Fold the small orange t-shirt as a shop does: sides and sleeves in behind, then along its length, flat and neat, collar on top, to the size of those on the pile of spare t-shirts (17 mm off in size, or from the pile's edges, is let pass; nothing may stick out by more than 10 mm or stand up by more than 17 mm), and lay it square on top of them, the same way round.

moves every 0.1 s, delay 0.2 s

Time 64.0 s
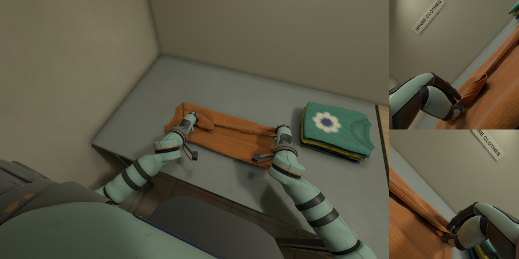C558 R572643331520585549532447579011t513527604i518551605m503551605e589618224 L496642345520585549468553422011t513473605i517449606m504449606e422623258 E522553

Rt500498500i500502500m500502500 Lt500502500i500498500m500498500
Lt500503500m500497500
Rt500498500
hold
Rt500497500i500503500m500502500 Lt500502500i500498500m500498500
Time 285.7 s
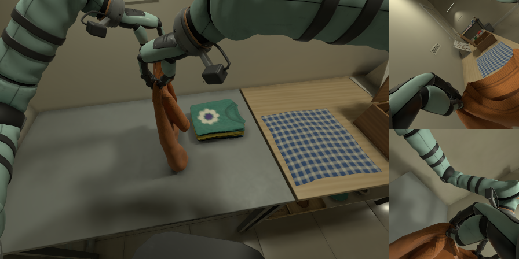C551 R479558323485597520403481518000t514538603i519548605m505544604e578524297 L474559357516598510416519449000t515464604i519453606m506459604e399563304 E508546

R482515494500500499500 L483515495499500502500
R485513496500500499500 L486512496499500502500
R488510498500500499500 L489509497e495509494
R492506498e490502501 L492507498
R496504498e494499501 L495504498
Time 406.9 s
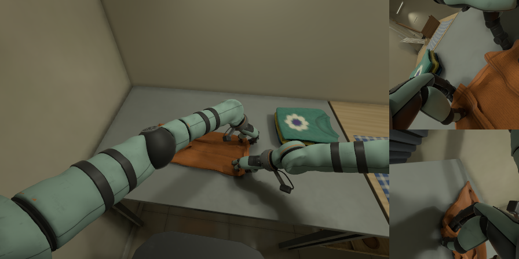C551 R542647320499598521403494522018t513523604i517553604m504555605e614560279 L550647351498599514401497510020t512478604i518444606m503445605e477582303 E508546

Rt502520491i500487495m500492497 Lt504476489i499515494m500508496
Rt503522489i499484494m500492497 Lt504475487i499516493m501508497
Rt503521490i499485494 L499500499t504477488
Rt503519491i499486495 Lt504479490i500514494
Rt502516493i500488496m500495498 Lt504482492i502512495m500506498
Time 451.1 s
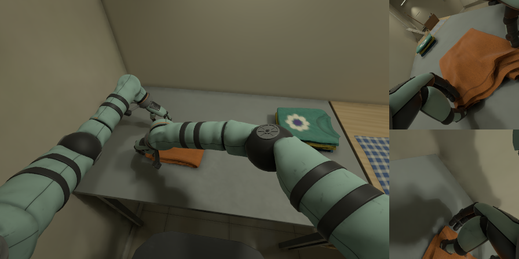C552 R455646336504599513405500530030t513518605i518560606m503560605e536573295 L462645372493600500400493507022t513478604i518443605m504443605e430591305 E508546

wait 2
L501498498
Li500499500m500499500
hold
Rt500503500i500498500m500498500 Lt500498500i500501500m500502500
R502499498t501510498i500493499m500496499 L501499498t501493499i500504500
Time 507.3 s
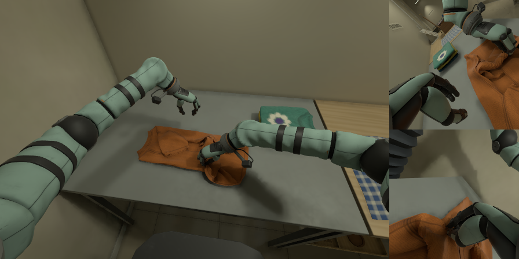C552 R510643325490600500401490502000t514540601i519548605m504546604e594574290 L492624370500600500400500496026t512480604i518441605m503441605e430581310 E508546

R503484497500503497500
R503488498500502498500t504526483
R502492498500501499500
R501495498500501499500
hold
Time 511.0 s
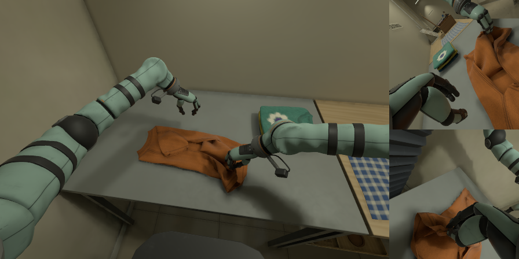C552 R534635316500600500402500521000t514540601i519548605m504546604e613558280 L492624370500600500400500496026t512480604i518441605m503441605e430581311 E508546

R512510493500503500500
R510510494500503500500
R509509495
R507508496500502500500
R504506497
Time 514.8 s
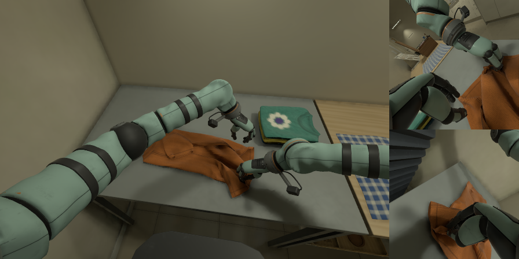C552 R543644310500600500404500527000t514540601i519548605m505546604e618562273 L541630340500600500404500529022t513478605i518444605m503443605e461585308 E508546

L504513494500503500500
R499499498500501499500 L501517496
R499499498 L499519497500501499500
L499519497500501499500
R499499498 L497516498501501500500
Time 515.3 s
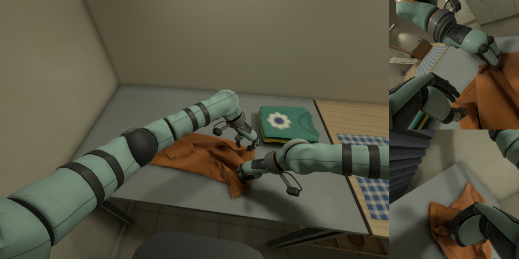C552 R543644310500600500404500527000t514540601i519548605m505546604e618562273 L544639338500600499406500534021t513477605i518444605m503443605e466588304 E508546

L494512500
L494507500
R498498498 L495504499
L497501499
hold
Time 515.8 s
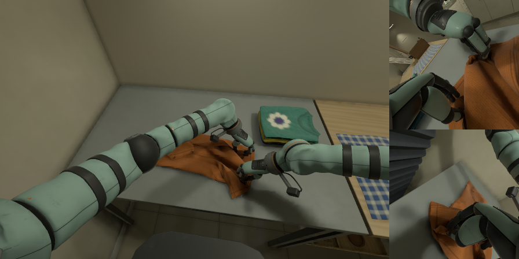C552 R543644310500600500404500528000t514540601i519548605m505546604e619562273 L542646338500600500406500535021t513477605i518444605m503443605e466590303 E508546

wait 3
L498498499
R498498499 L497498499
hold
hold
R499499499
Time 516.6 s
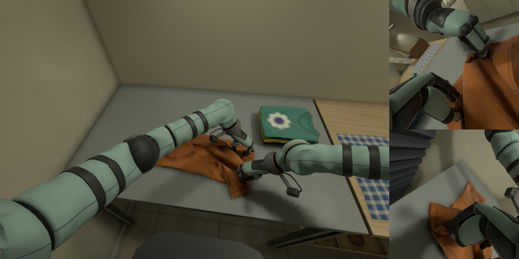C552 R542644310500600500404500528000t514540601i519547605m505546604e618562273 L542646338500600500406500535021t513477605i518444605m503443605e466590303 E508546

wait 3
Lt500499500i500501500m500501500
L499499499t500494498i500504499m500502499
Lt501485495i500509497m500505498
L499499499t502477492i500514495m500508497
hold
Lt501490496i500506498
Lt501494498i499505499m500502500
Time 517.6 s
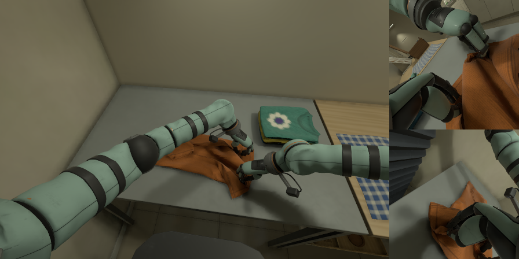C552 R542644310500600500404500528000t514540601i519547605m505546604e618562273 L542647338500600500406500535000t514463600i518452602m503449603e466590303 E508546

Lt500498500i499504500m500500501
Lt500499500i499503500
Lt501499501
Lt501497499i500504499m500502500
Lt502488495i500510496m501505499
L498498499t503479488i499517492m501508497
Lt504475485i499520490m501509496
Lt504475484
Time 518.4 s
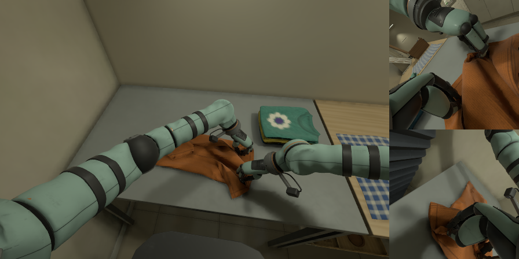C552 R542644310500600500404500528000t514540601i519547605m505546604e618562273 L542647338500600500406500535000t513463602i518453604m504453603e466590303 E508546

L498498498t504475485m500508496
Li497519490m500509496
Lt505475484
Li498521489
Lt505474483m500510495
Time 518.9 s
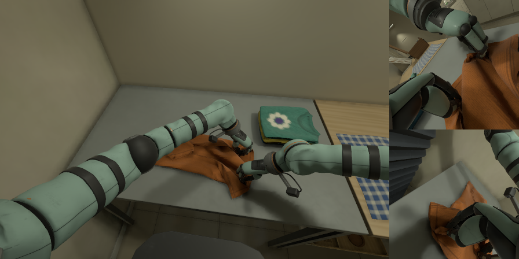C552 R542644310500600500404500528000t514540601i519547605m505546604e618562273 L542647338500600500406500535000t513460601i519454604m505455603e465590303 E508546

hold
Li498521489
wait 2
L500496500499499500500i498522488m499511494
L501492501499498500500t505473482
L502487501500496499500
L503484502500495499500t505472482m497511494
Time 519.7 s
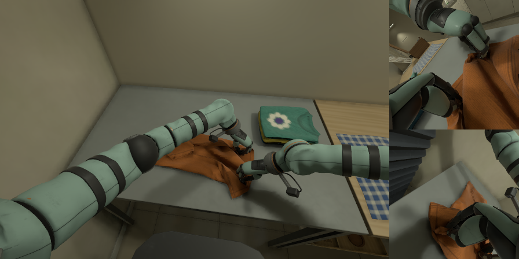C552 R542644310500600500404500528000t514540601i519547605m505546604e618562273 L542645338500600499406500534000t513461602i519455604m507455604e466590303 E508546

L504484505500493500500
L505484507500491500500
L505485508500490500500
L505487510500490500500
L505488511500489500500
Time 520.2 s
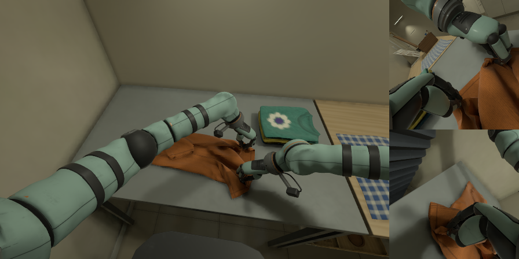C552 R542644310500600500404500528000t514540601i519547605m505545604e618562273 L545638342500600499402500520000t513461602i519455604m507455604e465587305 E508546

L505489511501489500500
L504491511501489499500
L503493511500490499500
L502494511500490500500
L502494510501489500500
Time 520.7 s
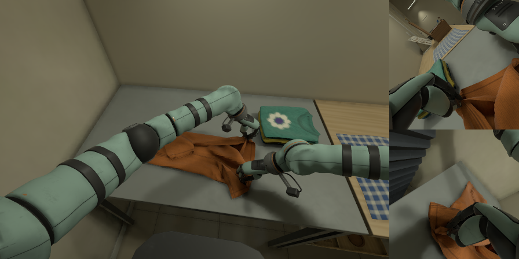C552 R542644310500600500404500528000t514540601i519547605m505545604e618562273 L548633349500600499400500500000t513461602i519455604m507455604e468583306 E508546

L501495509501489500500
L501495509500489500500
L501496508500490500500t505471482
L501497508501491500500
L501497506501492500500
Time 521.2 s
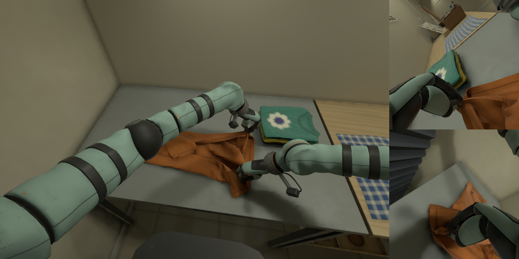C552 R542644310500600500404500528000t514540601i519547605m505545604e618562273 L549632355500600499402500480000t513461602i519455604m507455604e469581307 E508546

L500497504500493500500t505471481
L499498502500495499500i497522488
L499498501501497500500
hold
Lm497512494
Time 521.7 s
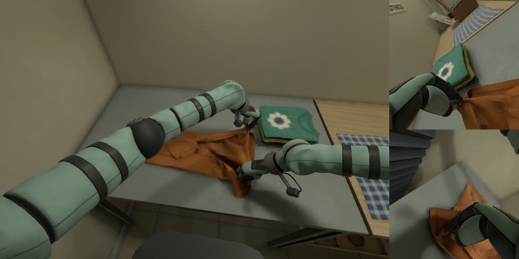C552 R542644310500600500404500528000t514540601i519547605m505545604e618562273 L550631357500600500405500469000t513461602i519455605m507455605e470580307 E508546

hold
hold
Li497522487m497512493
Lt505470481
hold
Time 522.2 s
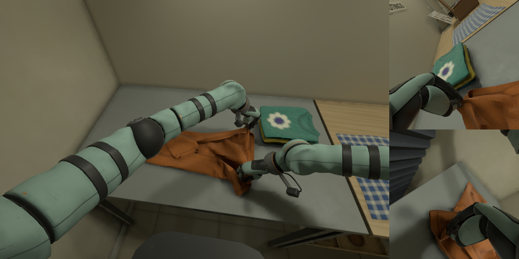C552 R542644310500600500404500528000t514540601i519547605m505545604e618562273 L550631357500600500405500469000t513461602i519455605m507455605e470580307 E508546

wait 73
L499499499500499499500
L499499500500498498500
R500499498 L499500501501497497500
R500499497 L499501502502496496500e496501501
R500499497501499500500 L499502503502495495500
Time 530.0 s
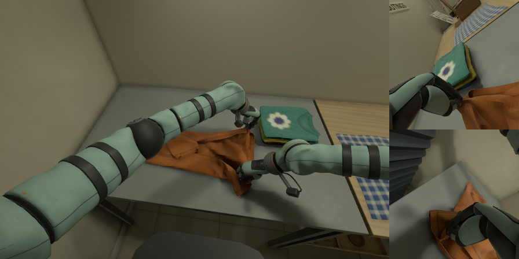C552 R543644310500600500404500528000t514540601i519547605m505545604e619562273 L550632358502600500406502466000t513461602i519455605m507455605e470581307 E508546

R501500497 L499502504502494495500
R501500497500500500500 L500504504502493495500
R501499497 L500505504502493495500
R501499497 L499506504503494495500
R500500497 L499506504503494495500
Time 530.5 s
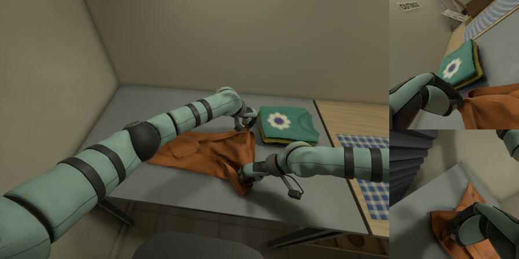C552 R544644309500600500404500527000t514540601i519547605m505545604e619562272 L551635361511599505411512456000t513461602i519455605m507455605e467583306 E508546

R500500497 L499507503503494495500
R500499496 L499507502503494495500
R500499497 L499506501503495496500
R500499498 L499505501502496497500
R500499498 L499503500501497498500
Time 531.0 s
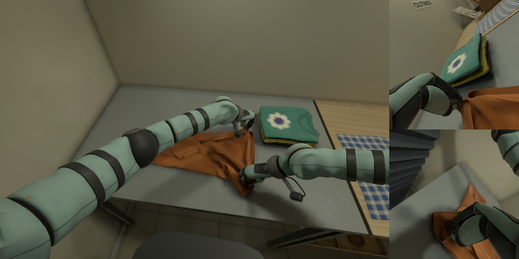C552 R544645307500600500404500527000t514540601i519547605m505545604e620562271 L551640364518598511418522447000t512461602i519455605m507455605e466588304 E508546

R500499498 L498501500501498498500
L498500500501499499500
hold
hold
hold
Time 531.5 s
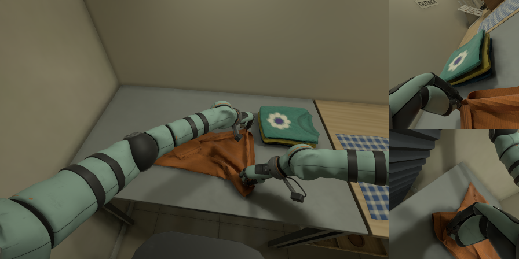C552 R545645307500600500404500527000t514540601i519547605m505545604e620562271 L552641364521597513420524445000t512461602i519457604m507455605e466589304 E508546

hold
hold
Li497520488
Lt506470480
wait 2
L499496497500501500500
R499499499 L498494495500503500500
L498491493500505500500
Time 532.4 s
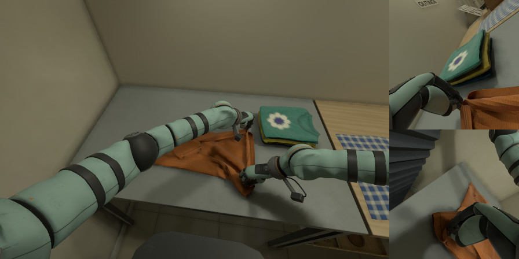C552 R545645307500600500404500527000t514540601i519547605m505545604e620562271 L551641364520597513420524445000t511461603i519458604m507455605e465589304 E508546

L498490492500506500500
R499499499 L498490490500507500500
L499491487501508500500
R500499500 L498493486501509500500
L498496485500510500500
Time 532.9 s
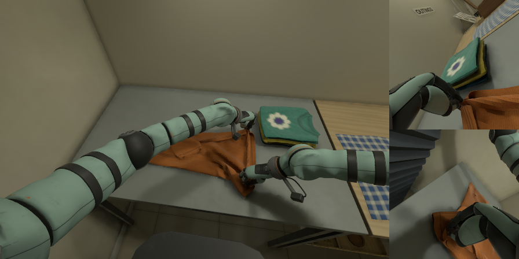C552 R545645307500600500404500527000t514540601i519547605m505545604e620563271 L551637360521597511414524454000t511461602i518459604m507455605e461589305 E508546

L498499483499509500500
L498501483499509500500t507471481
R499499500 L498502483500509500500i498516490
R500499500 L498502483500509500500
L498504484500508500500
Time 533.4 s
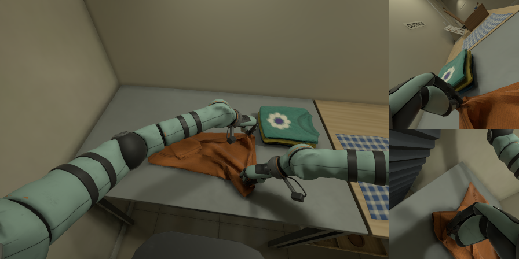C551 R545645308500600500404500527000t514540601i519547605m505545604e620563271 L551637352523597508408524470000t509459602i518462602m508453606e457591305 E508546

R499499499 L498506485500507500500i500505497
L498508486499506500500
L498509487499505500500
L498508489500504500500
R499499500 L498507491500504499500
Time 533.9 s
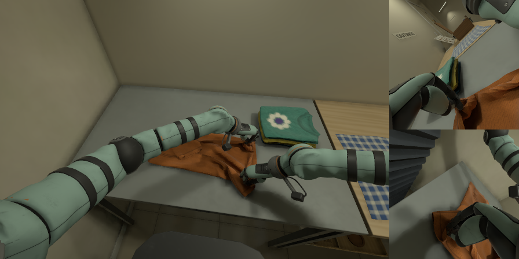C551 R546646308500600500404500527000t514540601i519547605m505545604e620563271 L551641344523597504404524482000t508457601i516471597m509451606e455594303 E508546

L499505494500503499500
R499498499 L499503496500502500500
hold
hold
R499499499
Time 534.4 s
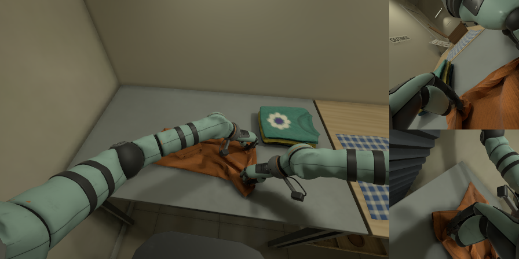C552 R546646308500600500404500527000t514540601i519547605m505545604e620563271 L550645341524597503404524488000t508457601i516471597m509451606e456596302 E508546

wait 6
R500498499t504524486i497477489m499491496 L498498498t509477485i500502498
Rt501511495i498487494m499496498 Lt507490495i500494503m496511495
R500499499t500494502i499500499m499504501 L497498499t505508502i501482507m496502498
R500499499t500490503i499502500 Lt505512504i501482508m495501499
Rt500483503i499507500m501509501 L498498499t506519504i501479506m497497498
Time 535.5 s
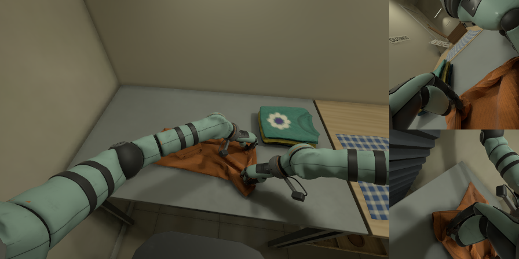C551 R546646308500600500404500527000t513539602i519548605m503546604e620563270 L550645341524597503404524488000t508458601i517467599m507450607e455596302 E508546

R500498499t500487502i499504500m501504501 L498498499t505515504i501487504m497500499
Rt500490501i500507500m500507501 L497498499t502512501i501486501m498493499
R500499498t500498500i500502500m500502500 Lt500503500i500496500m499498500
R500499498t500495500i500506500m500506500 L497498499t499504499i500495499m501493500
R500498499i500505500m500505500 Li500498500
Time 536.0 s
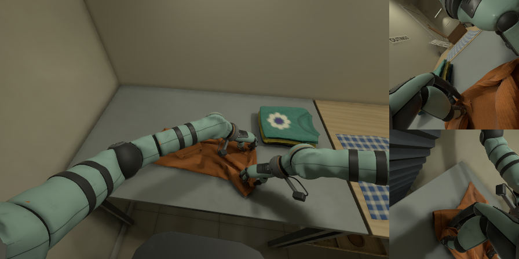C552 R547646308500600500404500527019t513523605i518555605m504555606e621562270 L549645341524597503404524488019t514477605i518443606m502446605e454596302 E508546

R499495499 L498495499i500498500
R499493499 L498492499t500502500
R499489499 L498488499500500501500
R499486499 L498485499500500502500
R499486499 L497486499500500502500
